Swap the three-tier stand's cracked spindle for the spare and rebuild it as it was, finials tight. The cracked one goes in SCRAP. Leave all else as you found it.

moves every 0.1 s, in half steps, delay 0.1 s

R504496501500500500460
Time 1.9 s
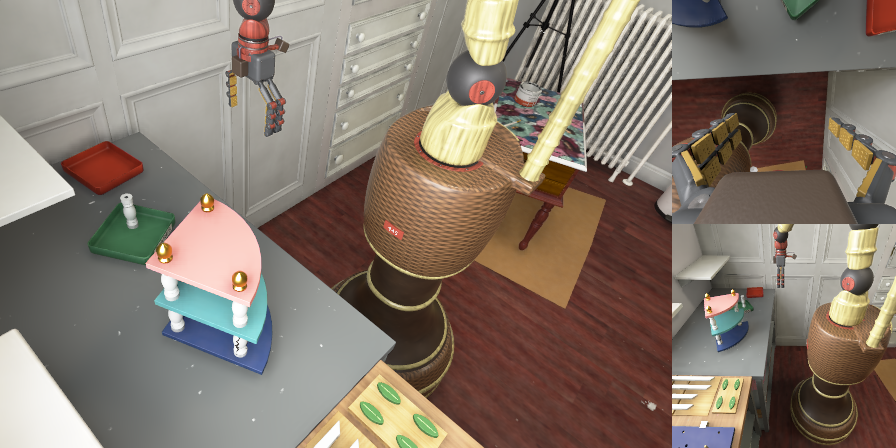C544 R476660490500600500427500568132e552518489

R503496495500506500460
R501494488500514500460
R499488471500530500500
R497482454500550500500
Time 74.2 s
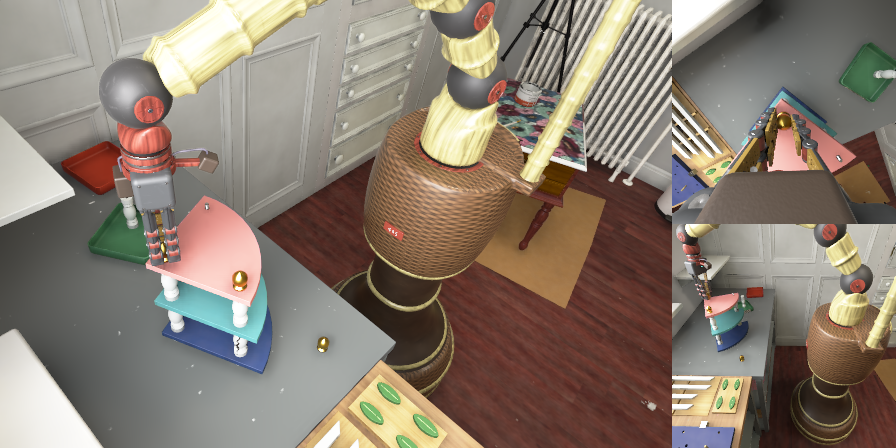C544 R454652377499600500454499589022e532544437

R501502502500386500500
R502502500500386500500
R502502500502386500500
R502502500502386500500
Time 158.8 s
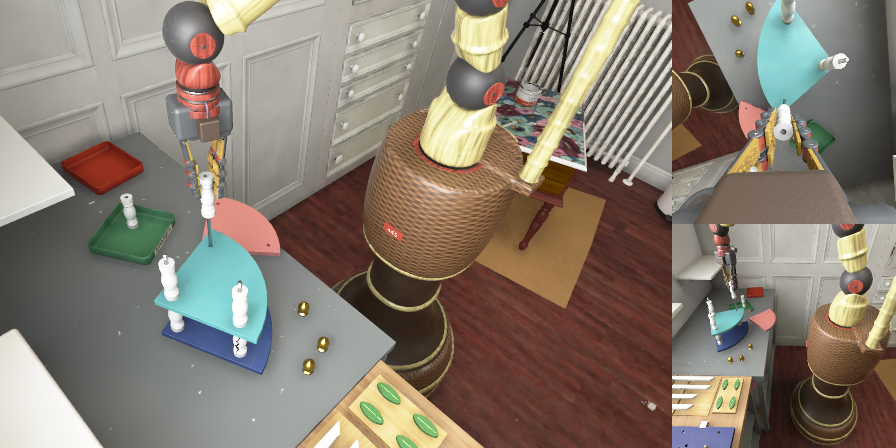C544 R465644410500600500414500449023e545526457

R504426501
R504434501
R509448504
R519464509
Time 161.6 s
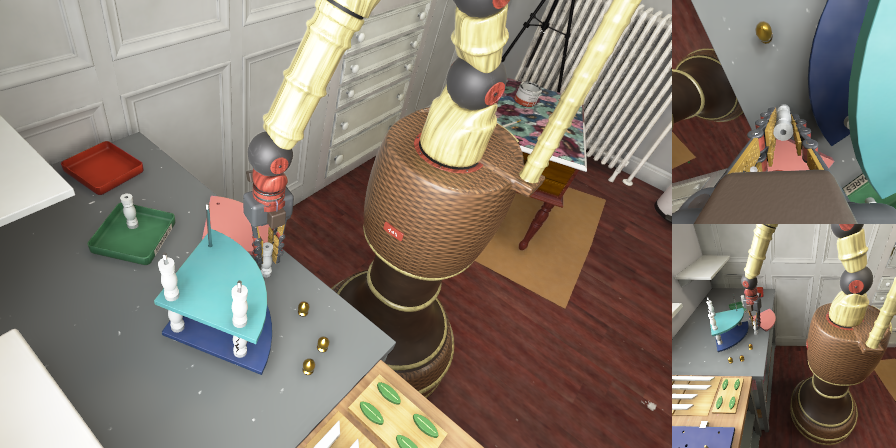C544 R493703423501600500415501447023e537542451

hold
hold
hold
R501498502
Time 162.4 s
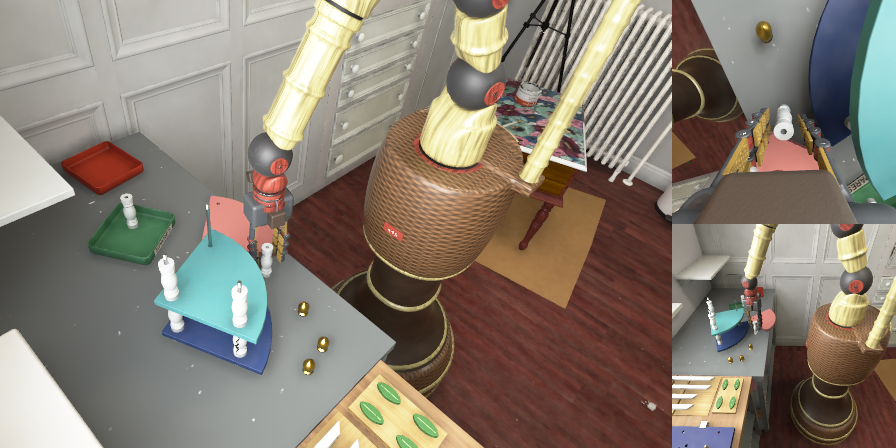C544 R493703423501600500415501447046e537542451

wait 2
R502486500
R502474500
R502450500
R501432502
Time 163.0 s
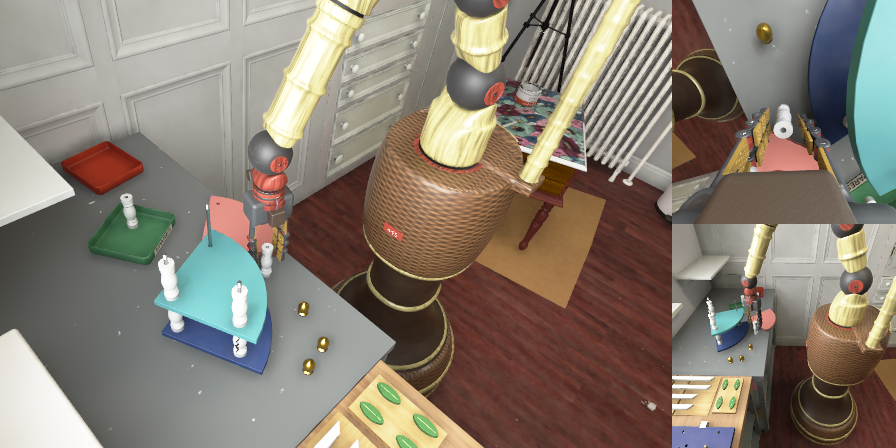C544 R493701423501600500415500447046e538541451

R498408500
R495394495
R489388487500498500500
R484388480
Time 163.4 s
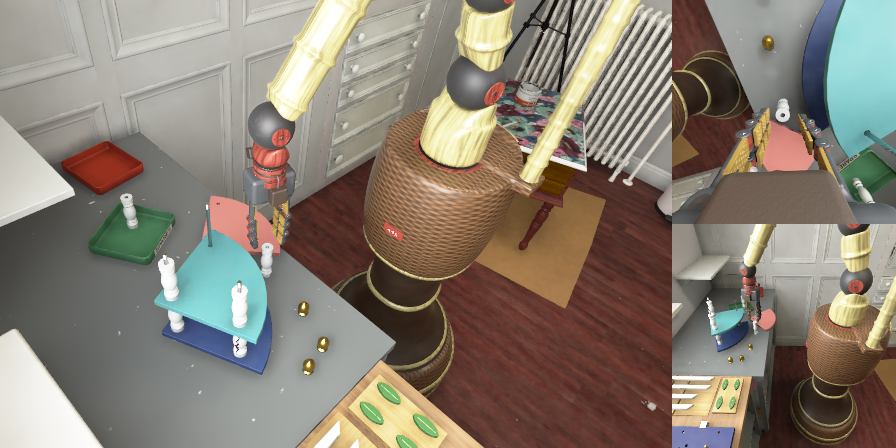C544 R493685422500600499415500447046e546531456

R479388474
R478390472500498498500
R470396464500496500500
R462404454500496500500
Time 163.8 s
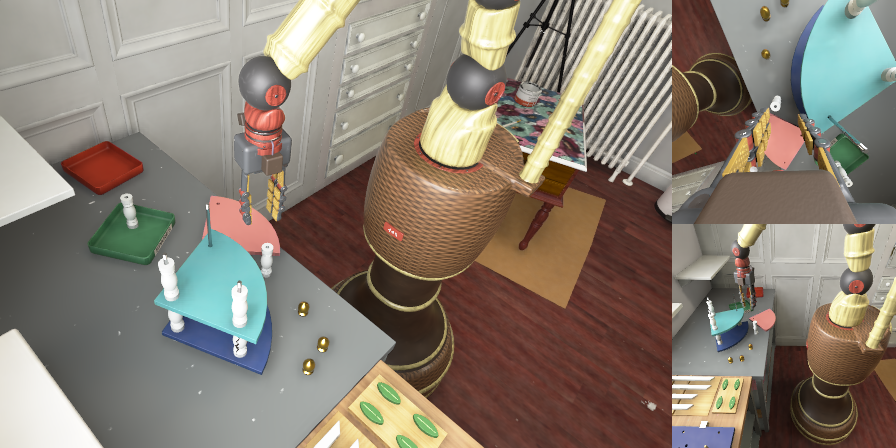C544 R489663417500600499416500446046e555523460

R448422440500496500500
R439440430500494500500
R432462422
R429476417500494500500
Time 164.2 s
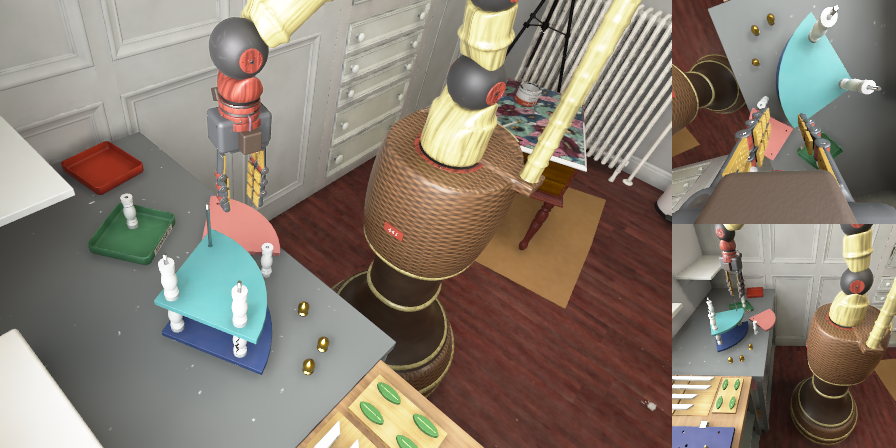C544 R479647406500600500418500443046e553523457

R429488417
R429492419500496502500
R437494427500496502500
R447496436
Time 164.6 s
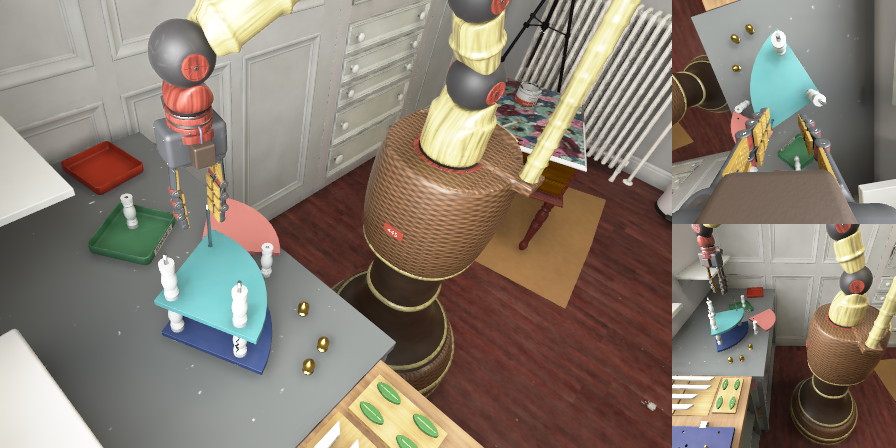C544 R464645389501600501419501441046e542532447

R459500449498498501500
R470506464
R484510482
R493512494
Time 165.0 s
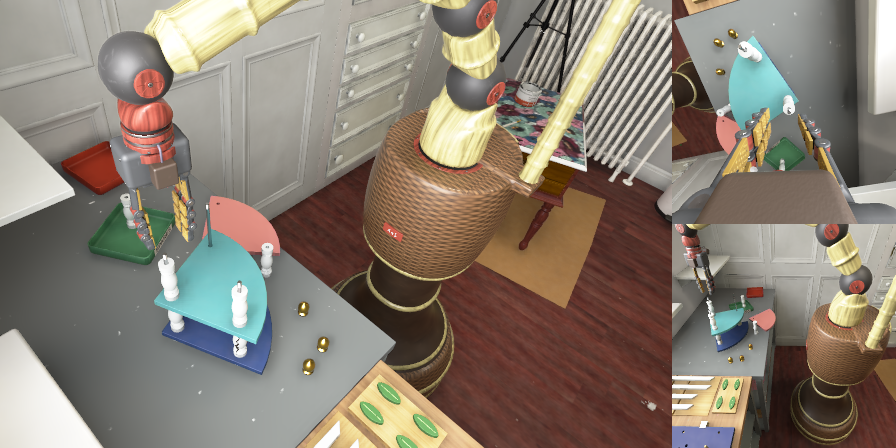C544 R455645378501600501420501439046e534542439

R500506500
hold
hold
hold
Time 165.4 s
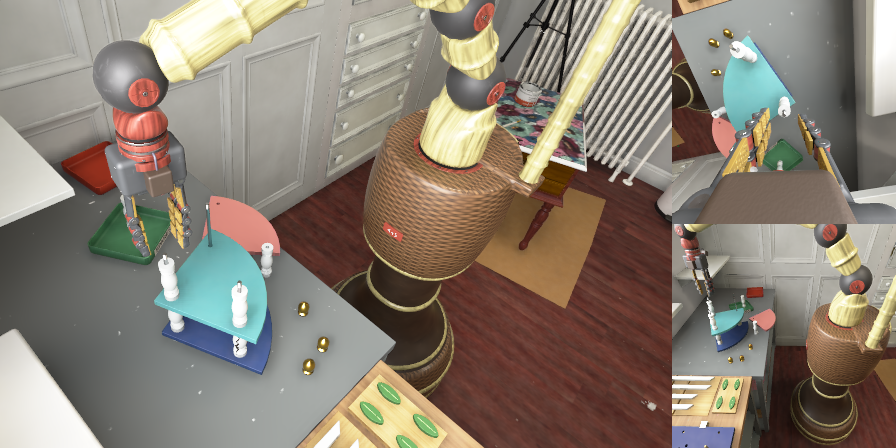C544 R454647377500600500420500440046e534543438

hold
R501498502
hold
R501498504
hold
R501498502
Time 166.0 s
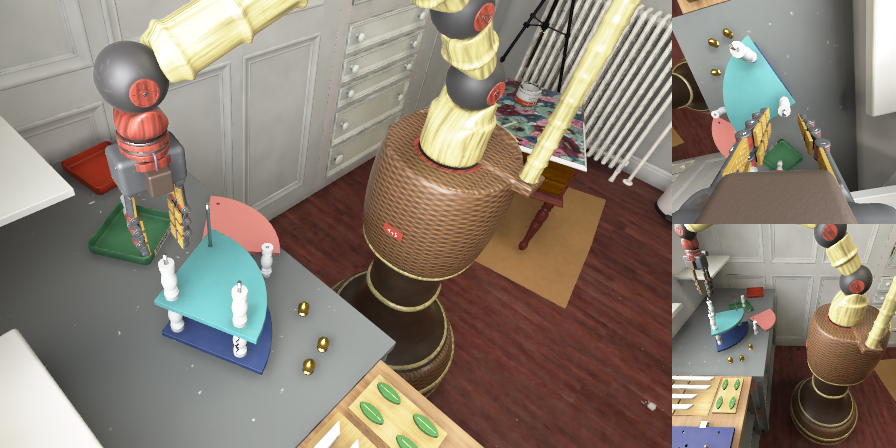C544 R453647377500600500420500440046e533543439

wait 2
R502506500
R502516500
R502536500
R502550500
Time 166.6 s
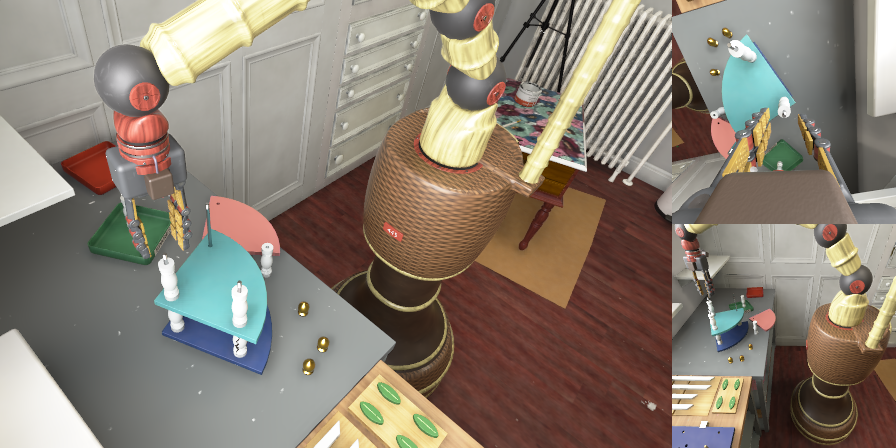C544 R453649377500600500420500440046e533544438

R501562502
R501562502
R501556502
R501544502
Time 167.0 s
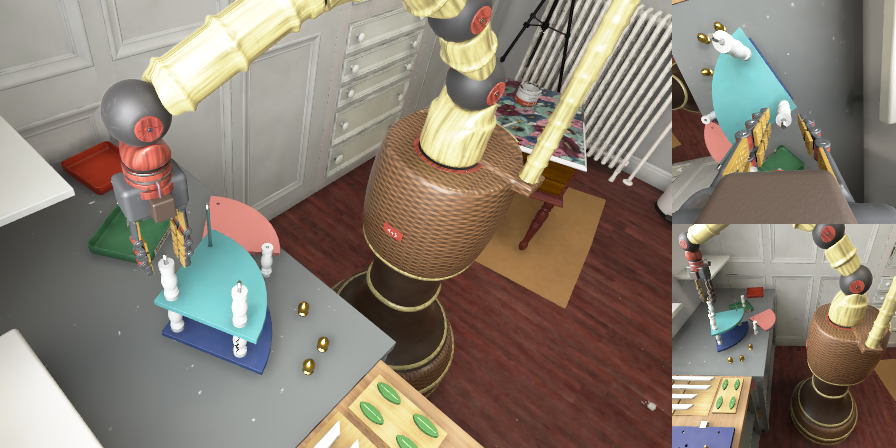C544 R453661377500600500420500440046e530548436

R502528500
R501518502
hold
hold
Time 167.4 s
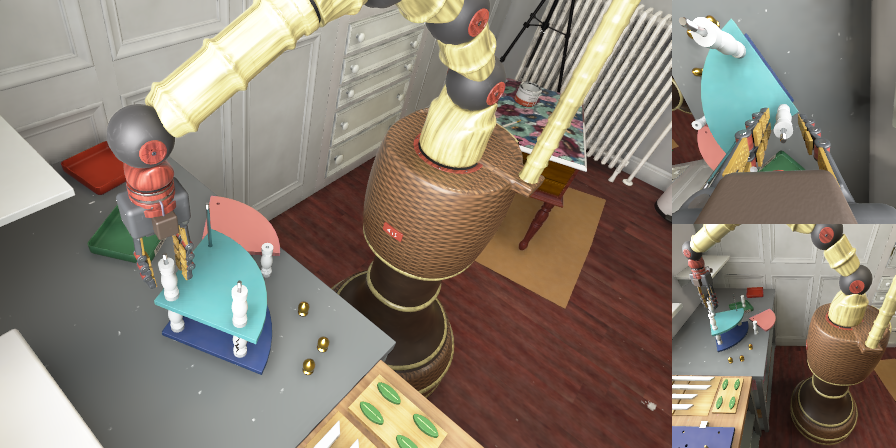C544 R453669377500600500420500440046e529551435

R502496500
hold
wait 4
R502494500
hold
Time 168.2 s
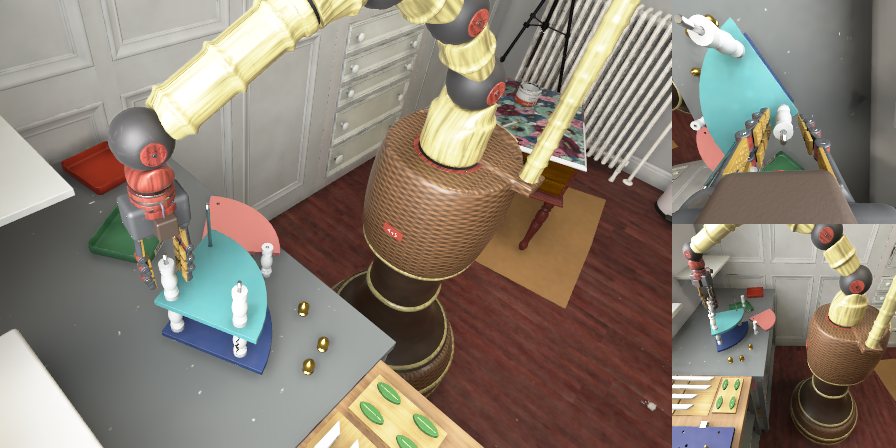C544 R453669377500600500420500440046e529551435

hold
hold
R501498502500498500460
R501498502500498500460
R501496502500500500460
